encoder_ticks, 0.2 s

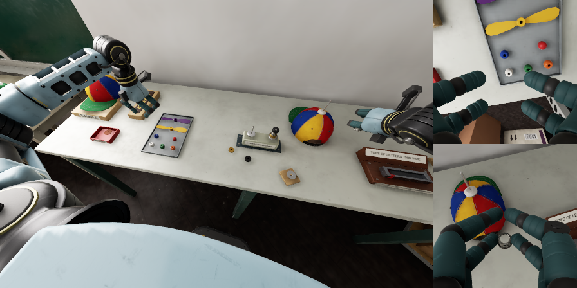R joints 100 74 -100 118 -132 63 -23, 577 -334 209, 75 -15 -64, -19 -98 0, 1, tips 19 -10 129, 19 7 128, -19 15 131, -19 -16 131. L joints 76 77 -68 99 -93 98 -76, 451 416 153, 1 1 -100, -13 -99 -1, 36, tips 19 26 110, 19 -26 110, -19 -26 111, -19 26 111. Torso joints 677. Base. Head 17 54. Camera 123 22 547, 56 17 -81, 30 -96 0
3187,2894,913,3396,543,2763,1784,1,19,-10,129,19,7,128,-19,15,131,-19,-16,131,2908,2926,1270,3177,995,3159,1181,36,19,26,110,19,-26,110,-19,-26,111,-19,26,111,677,0,0,2048,2244,2666

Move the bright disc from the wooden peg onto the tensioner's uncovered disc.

3187,2894,913,3395,543,2763,1783,1,19,-10,129,19,7,128,-19,7,128,-19,-7,128,2922,2849,1281,3226,1004,3194,1258,36,19,26,110,19,-26,111,-19,-26,111,-19,26,111,677,0,0,2048,2243,2664
